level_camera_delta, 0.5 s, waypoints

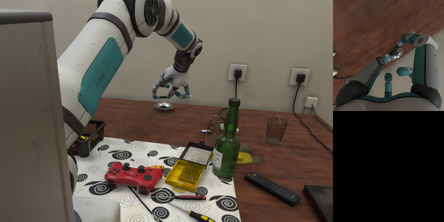R 26 334 992, -24 88 40, 3 -40 91, 21, tips 0 2 145, 54 -18 147, 16 22 108, -16 22 108, -26 -8 108. Camera 466, 2 38 93, 100 -5 0

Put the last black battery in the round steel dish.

R502518569508543502499t497498501i488504499m500500500r500500500l500500500
